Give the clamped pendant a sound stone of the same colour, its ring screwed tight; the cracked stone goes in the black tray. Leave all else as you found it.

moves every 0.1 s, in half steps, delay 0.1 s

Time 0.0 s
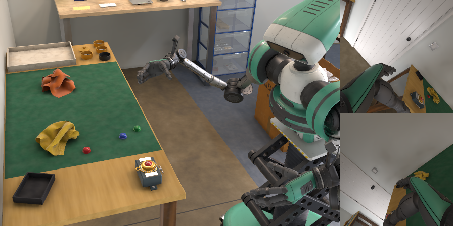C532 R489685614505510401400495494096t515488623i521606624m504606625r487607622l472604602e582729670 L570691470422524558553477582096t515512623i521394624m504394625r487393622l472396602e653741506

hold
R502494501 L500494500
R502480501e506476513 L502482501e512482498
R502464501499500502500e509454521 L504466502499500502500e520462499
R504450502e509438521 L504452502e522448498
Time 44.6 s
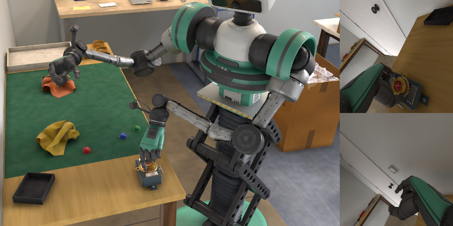C532 R422650541552510415415495447023t515520624i515574625m506544575r490540566l479539559e475684645 L484726535500600501532500595026t516481624i514425625m506455563r490458556l478458551e567689515

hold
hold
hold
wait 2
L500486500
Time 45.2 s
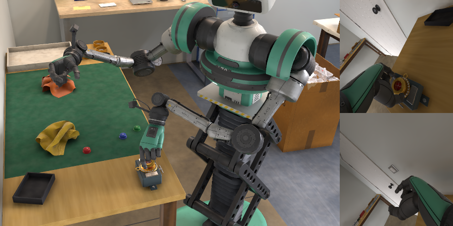C532 R422650541552510415415495447023t515520624i515574625m506544575r490540566l479539559e475684645 L484725535500600500532500595026t516481624i514425625m506455563r490458556l478458551e567689515

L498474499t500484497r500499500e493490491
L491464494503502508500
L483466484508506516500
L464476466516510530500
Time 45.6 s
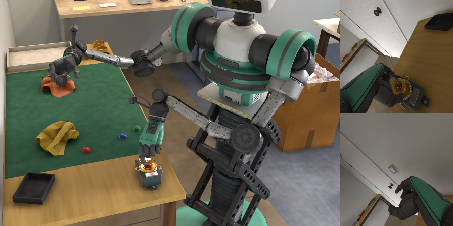C532 R422650541552510415415495447023t515520624i515574625m506544575r490540566l479539559e475684645 L483720534497600502533500594015t515474623i515434624m506455563r490457556l478458551e566688514

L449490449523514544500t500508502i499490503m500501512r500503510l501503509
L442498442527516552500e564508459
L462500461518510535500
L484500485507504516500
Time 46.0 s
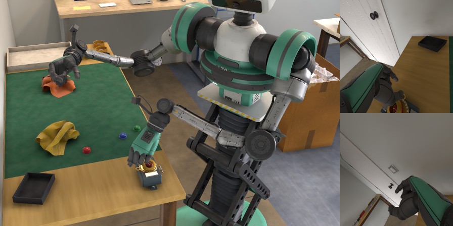C532 R422650541552510415415495447023t515520624i515574625m506544575r490540566l479539559e475684645 L472718525470594518543496590018t515476624i515430625m506457573r490460565l479461559e575689507

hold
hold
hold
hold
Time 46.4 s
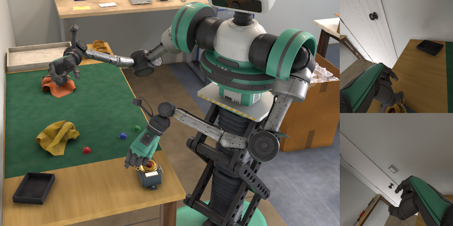C532 R422650541552510415415495447023t515520624i515574625m506544575r490540566l479539559e475684645 L471718525467592520544496590020t515478624i515429625m506456574r490460566l479461560e577689506

L510498502500512500500t500504500i500497500
L522498505497526501500t500509500i500491500
L534498507497540501500t500513500i500488500
L541498510497550501500
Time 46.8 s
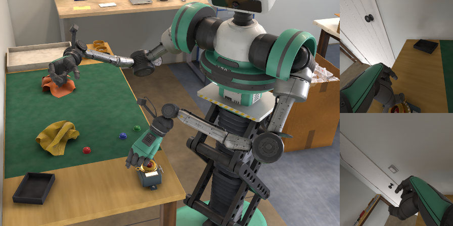C532 R422650541552510415415495447023t515520624i515574625m506544575r490540566l479539559e475684645 L473718526470593522554497584029t515484625i515422625m506456575r490460566l479461560e580689504

L545498512497556501500i500495500e558478452
L543498511497556501500
L535502510497552501500
L524506510497542501500
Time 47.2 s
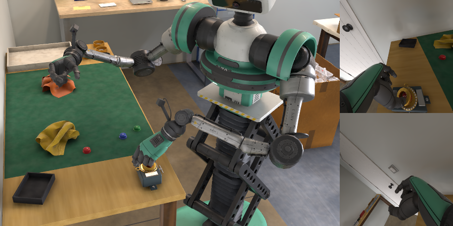C532 R422650541552510415415495447023t515520624i515574625m506544575r490540566l479539559e475684645 L483718528480593530582499557040t515491624i515415625m506456575r490460566l479461560e591685495

L517514511499526502500
L511522511500512500500
L504526512
L501524509
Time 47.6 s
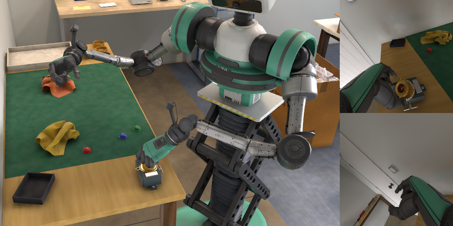C532 R422650541552510415415495447023t515520624i515574625m506544575r490540566l479539559e475684645 L486722530485594532590500543040t515491624i515415625m506456575r490460566l479461560e596683492

L499520508
L498516506
L497510503
hold
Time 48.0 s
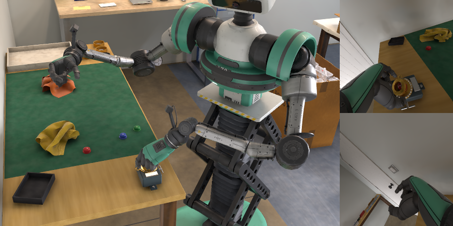C532 R422650541552510415415495447023t515520624i515574625m506544575r490540566l479539559e475684645 L486726532485594532590500543040t515491624i515415625m506456575r490460566l479461560e596685494

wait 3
L501502498t500493500i500505500
L501506498t500488500i500511500
Lt500488500i500512500
Lt500498500i500502500m500500499
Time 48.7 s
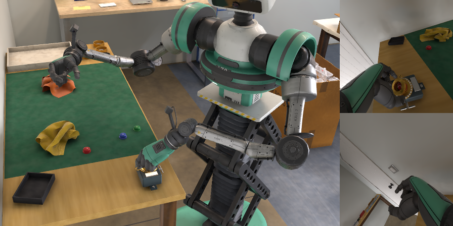C532 R422650541552510415415495447023t515520624i515574625m506544575r490540566l479539559e475684645 L486727532485594532590500543032t515485625i515421626m506456575r490460566l479461560e596685494

Lt500493499i501507499m500500498r500500498l500500498
L500502500t501486497i502514497m500500497r500500497
Lt501482496i502517496m500500497l501500497
Lm500500497r500500497
Lt501481496i501519496m500500497r500500497l501499497
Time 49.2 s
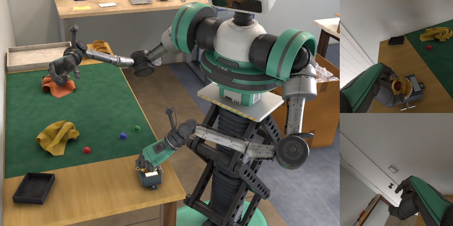C532 R422650541552510415415495447023t515520624i515574625m506544575r490540566l479539559e475684645 L486727532485594532590500543026t515482624i516425625m506456572r490460563l479461557e596685494

Lm500500497
Lm500500497r500499497l500500498
Lm500500497l500500498
hold
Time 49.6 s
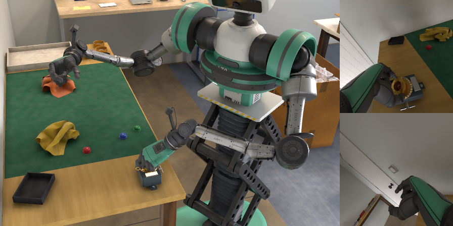C532 R422650541552510415415495447023t515520624i515574625m506544575r490540566l479539559e475684645 L486727532485594532590500543026t515481624i515425625m506456568r490460560l479460554e596685494

Lm500500497r500499498l500499498
hold
hold
L500488500m500499498r500499498l500499499
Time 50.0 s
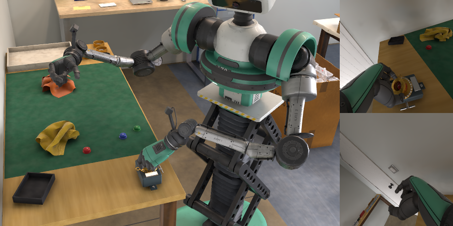C532 R422650541552510415415495447023t515520624i515574625m506544575r490540566l479539559e475684645 L486727532485594532590500543026t515481624i514425625m506456564r490459557l478459552e596685494

L500474500
L495460496501500503500
L485456490501500507500e494484487
L458468470507502525500e502490490
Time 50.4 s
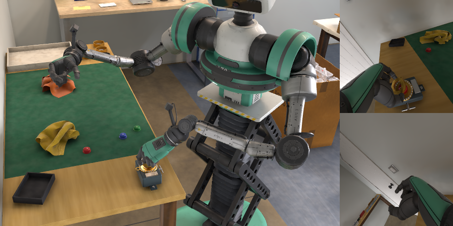C532 R422650541552510415415495447023t515520624i515574625m506544575r490540566l479539559e475684645 L485721531484593532590501543026t515481624i514425625m506455562r490458556l478458551e595685493

L430484450513502542500e508502501
L415496433517500554500e503512510
L408498428517500559500
L411502432516500556500
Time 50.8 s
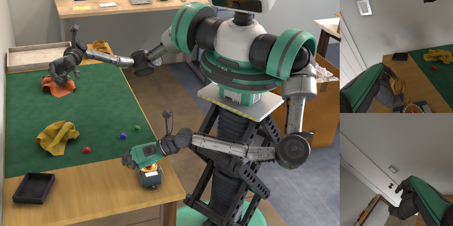C532 R422650541552510415415495447023t515520624i515574625m506544575r490540566l479539559e475684645 L469718522459581541588522543026t515481624i514425625m506455562r490458556l478458551e595684493

L418500437514498551500
L436500450511498541500
L456498465508498529500
L477498482
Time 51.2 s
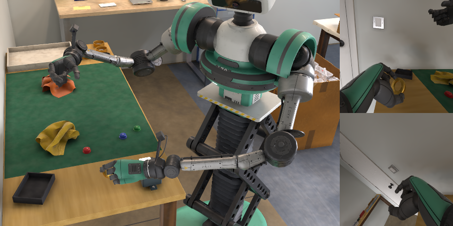C532 R422650541552510415415495447023t515520624i515574625m506544575r490540566l479539559e475684645 L453717511437561549578544545026t515481624i514425625m506455562r490458556l478458551e586681493

hold
L500500500499500502500
hold
hold
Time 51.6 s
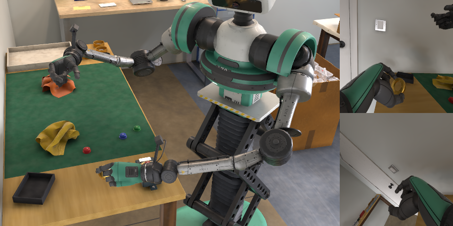C532 R422650541552510415415495447023t515520624i515574625m506544575r490540566l479539559e475684645 L451717510435558549576547545026t515481624i514425625m506455562r490458556l478458551e583679492

Lt500481496r500499500
hold
L500498500
hold
hold
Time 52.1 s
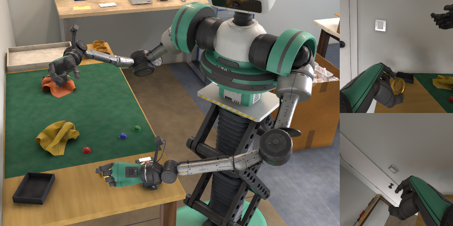C532 R422650541552510415415495447023t515520624i515574625m506544575r490540566l479539559e475684645 L451717510435558549576547545026t514481624i514425625m506455562r490457556l478458551e583679492

hold
R503496499498500495500
R505490498493500486500
R510484497486498475500e505502504
R510480496483498463500e506502507
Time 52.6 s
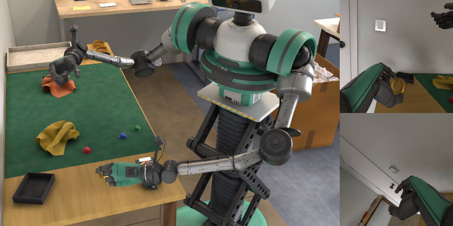C532 R422649540553504415415498447023t515520624i515574625m506544575r490540566l479539559e475685645 L451717510435558549576547545026t514481624i514425625m506455562r490457556l478458551e583679492

R510476497479496451500e510504506
R512472498473494439500e513508505
R508468501468494429500e516510509
R502470505467492417500e518512509
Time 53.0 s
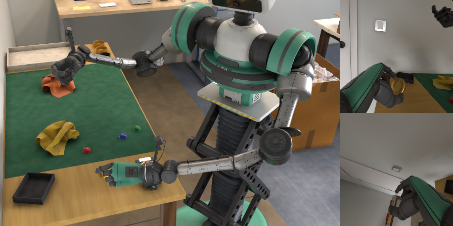C532 R425642540550470419420520443023t515520624i515574625m506544575r490540566l479539559e477685646 L451717510435558549576547545026t514481624i514425625m506455562r490457556l478458551e582679492

R494474510464488408500e518512509
R487484512460486397500e521512511
R479496515457482388500e523512512
R472512517456480379500
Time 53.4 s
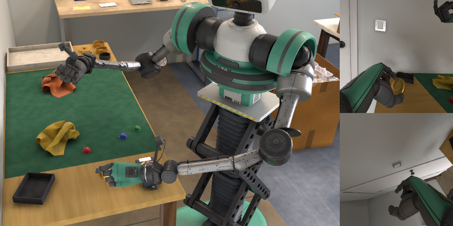C532 R421636543518425437450549428023t515520624i515574625m506544575r490540566l479539559e481688648 L451717510435558549576547545026t514481624i514425625m506455562r490457556l478458551e583679492

R467532517455478372500
R468552515453476365500
R471574512452476362500
R480596507450476357500
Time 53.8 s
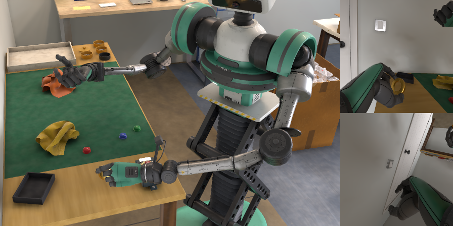C532 R412644547449423462509540409023t515520624i515574625m506544575r490540566l479539559e486690651 L451717510435558549576547545026t514481624i514425625m506455562r490457556l478458551e583679492

R496614500449478354500
R517624496452480353500
R537630493453484354500
R558632489455490355500e531504519
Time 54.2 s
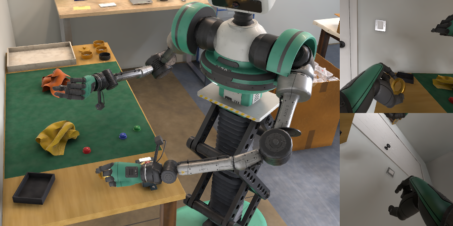C532 R411670547406492467534478408023t515520624i515574625m506544575r490540566l479539559e492692654 L451717510435558549576547545026t514481624i514425625m506455562r490457556l478458551e582679492

R577628486458494358500e530504516
R593614488463498362500e527502518
R605602491469502369500e527500518
R611586493475504375500e524498516
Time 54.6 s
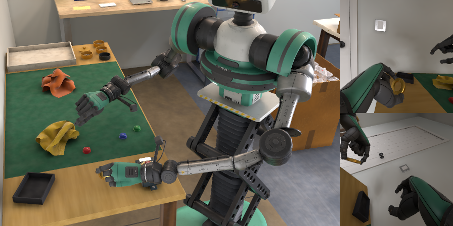C532 R429699545439565456490438422023t515520624i515574625m506544575r490540566l479539559e499692658 L451717510435558549576547545026t514481624i514425625m506455562r490457556l478458551e582679492

R613568494480506384500e522498515
R609554497485508393500e519498512
R604540499491508404500e517496511
R594528501496506414500e513496510
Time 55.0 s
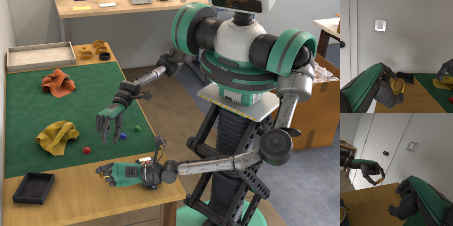C532 R454713543500584446440457433023t515520624i515574625m506544575r490540566l479539559e504692661 L451717510435558549576547545026t514481624i514425625m506455562r490457556l478458551e583679492

R583518503500506426500e511496509
R568512504501506440500e510498508
R552508504501504455500e506498507
R538506502500502468500e505498504
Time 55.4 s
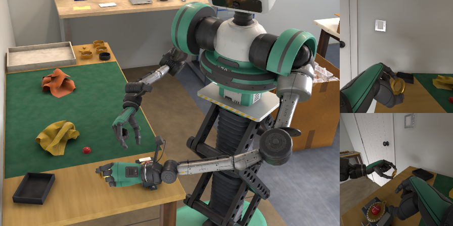C532 R472717544537574444423490436023t515520624i515574625m506544575r490540566l479539559e507692663 L451717510435558549576547545026t514481624i514425625m506455562r490457556l478458551e582679492

R521502502501500481500
R508498501501500492500
hold
hold
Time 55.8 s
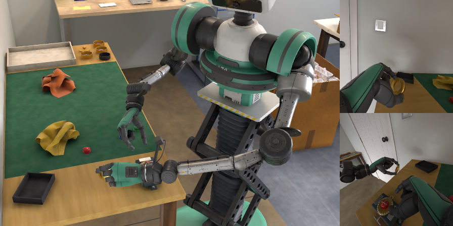C532 R476717544546569444422500437023t515520624i515574625m506544575r490540566l479539559e508692663 L451717510435558549576547545026t514481624i514425625m506455562r490457556l478458551e582679492

hold
R514512486
R528524473
R537536463
R539542462
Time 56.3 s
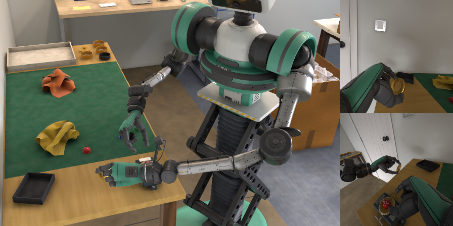C532 R479719541546570444423500437023t515520624i515574625m506544575r490540566l479539559e510693661 L451717510435558549576547545026t514481624i514425625m506455562r490457556l478458551e582679492

R532544470
R519538480
R508532490
R503522497
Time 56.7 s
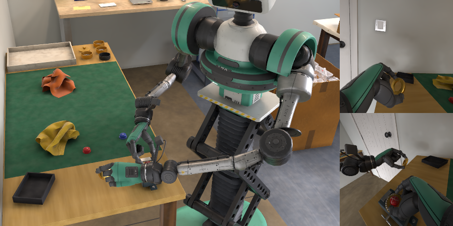C532 R485728535546570445423500437023t515520624i515574625m506544575r490540566l479539559e514698656 L451717510435558549576547545026t514481624i514425625m506455562r490457556l478458551e583679492

R500512500
hold
Rt498500500
hold
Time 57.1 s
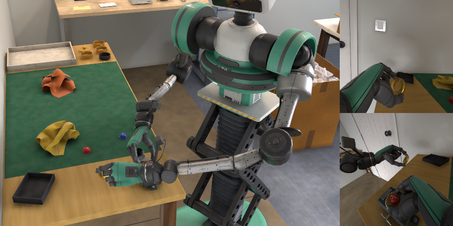C532 R486731534545569444423500437023t516520624i515574625m506544575r490540566l479539559e514698655 L451717510435558549576547545026t514481624i514425625m506455562r490457556l478458551e582679492

Ri499500500
Rt497500500
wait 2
R500500500t498505500i500495500
R499498502t499511500i500489500
Rt499509500i500491500
Rt500505499i501495499m500500499
R502500501t500508498i501492498m500500497r500500497l500501498
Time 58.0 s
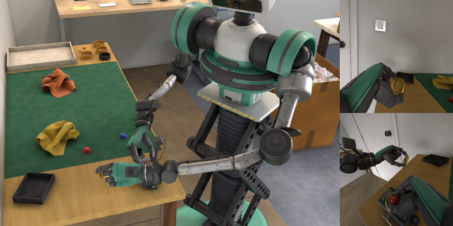C532 R486730535545570444423500437013t515527625i515567626m506544575r490540566l479539559e514698656 L451717510435558549576547545026t514481624i514425625m506455562r490457556l478458551e582679492

Rt500509497i501491497l501500497
Rt500505499i501494499m500500497r500500497l501500497
R500496500t500503500i501494499m500500497r500500497l500500498
R498482499t499502500m500500497l500500498
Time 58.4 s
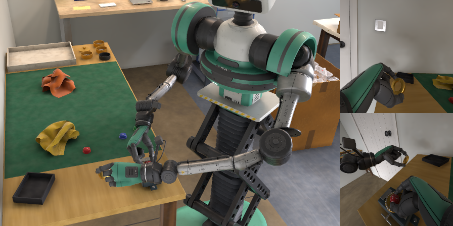C532 R486730535545570444422500437011t516529624i515567625m506544571r490540563l479539557e514698656 L451717510435558549576547545026t514481624i514425625m506455562r490457556l478458551e582679492

R490468498498502499500t500503499m500500497r500501498l500501498
R462458493496510498500i500496499m500500497
R429458484496520498500
R401460477494526498500
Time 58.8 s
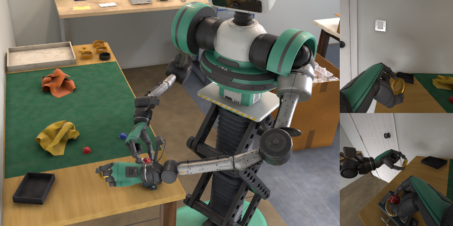C532 R482725534544569442421500439012t515528624i516566625m506544567r490541560l479540554e514698655 L451717510435558549576547545026t514481624i514425625m506455562r490457556l478458551e582679492

R389468475493530497500
R383476474493532497500
R381486474493532497500t501505499i500495499r500501499
R381492474493532497500t501507499i501494499r500501498l500501499
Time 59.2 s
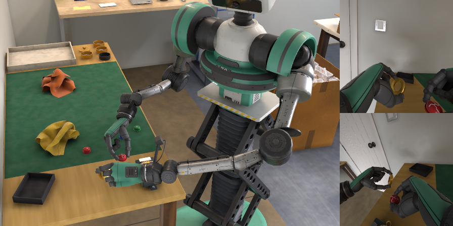C532 R460718529533565432410499456012t515528624i515566625m506544566r490541560l479540554e510702644 L451717510435558549576547545026t514481624i514425625m506455562r490457556l478458551e583679492

R381498474496532498500t501508498i501493498m500501498l500501498
R381498474506532500500t501509498i501491498r500501498
R381498469517530500500t501509498i501490497m500501498r500501498l500501498
R381500469525530502500t501510497m500500498
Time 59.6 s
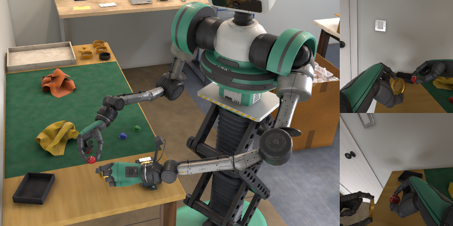C532 R435717523518564425403500477011t516529624i515566625m506545565r490542558l478541552e503704629 L451717510435558549576547545026t514481624i514425625m506455562r490457556l478458551e583679492

R379504468529530503500t501511497i502489497
R382512467529530503500m500500499r500501499
R386522467528528500500e431448409
R394536468528528500500e426436422
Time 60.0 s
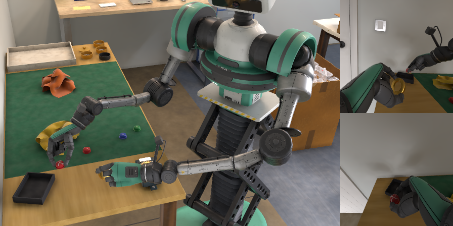C532 R410719517504576436400502497011t516529624i516565625m506545563r490543556l478542551e491699609 L451717510435558549576547545026t514481624i514425625m506455562r490457556l478458551e583679492

R404544476527528502500e436430424
R435548485522524505500e461444437
R469544492516516502500
R490528498510508502500
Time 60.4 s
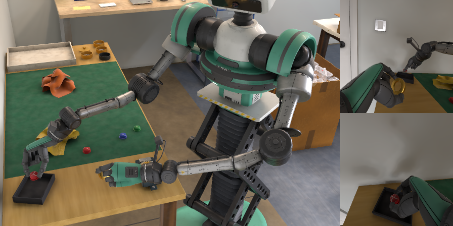C532 R390728512494586450401501515011t516529624i516565625m506545563r490543556l478542551e478686594 L451717510435558549576547545026t514481624i514425625m506455562r490457556l478458551e583679492

R497510501
Rt500507498i500492498
Rt500504499i500495499m500500501r500499501
Rm500500502r500499502l501499502
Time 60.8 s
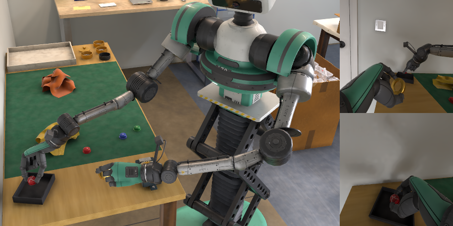C532 R389732512491588454402500519011t516529624i516565625m506545563r490543556l478542551e477684591 L451717510435558549576547545026t514481624i514425625m506455562r490457556l478458551e583679492

Rm500499503
Rr500499502
hold
R500502500
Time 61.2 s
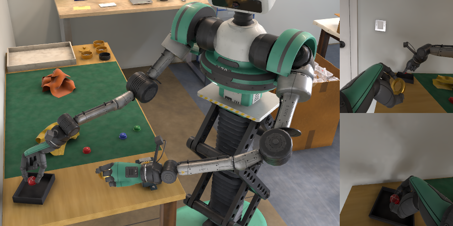C532 R389732512491588454402500518012t516528624i515566625m506544566r490542559l479541553e477684591 L451717510435558549576547545026t514481624i514425625m506455562r490457556l478458551e583679492

R501514498
R500526494
R500534496
R502530496
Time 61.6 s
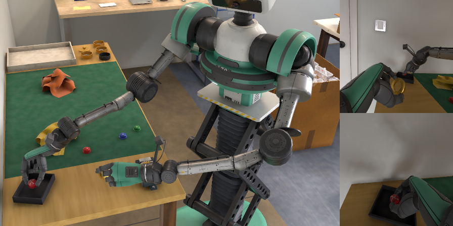C532 R389736512491588454402500518012t516528624i515566625m506544566r490541559l479541553e477683590 L451717510435558549576547545026t514481624i514425625m506455562r490457556l478458551e583679492

R503524499
R500518500
R499514502
R500510500
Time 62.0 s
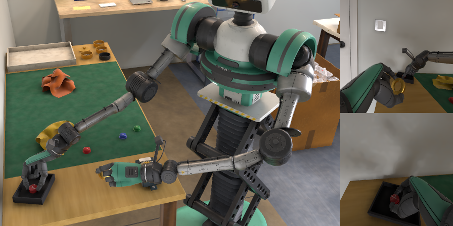C532 R389740511491588454402500518012t516528624i515566625m506544566r490541559l479541553e477682588 L451717510435558549576547545026t514481624i514425625m506455562r490457556l478458551e583679492

R500508500
Rt500506499m500500501l500500501
Rt500507499i500493498
Rt500508499i501492498m500501499r499501499l500500499
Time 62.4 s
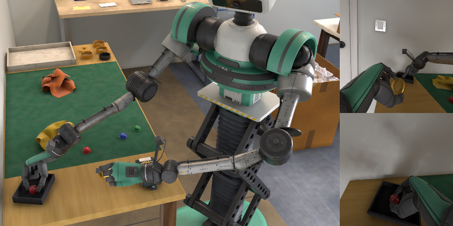C532 R389741511491588454402500518011t516528624i515566625m506544566r490541559l478541554e477682588 L451717510435558549576547545026t514481624i514425625m506455562r490457556l478458551e583679492

Rt500509498i501491498m500501498r499501498
Rt501510498i502490498m500501498l500501498
Rt501511497i502489497m500500498r500501498
Rt500511497
R500500500m500500499
hold
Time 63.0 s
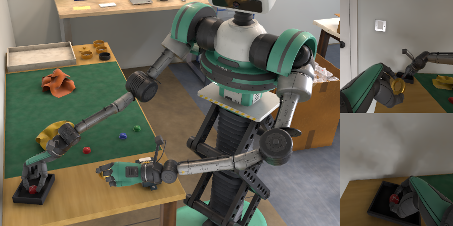C532 R389741511491588454402500518011t516528624i516565625m507545563r490543556l478542551e477682588 L451717510435558549576547545026t514481624i514425625m506455562r490457556l478458551e583679492

hold
hold
hold
R500498500
hold
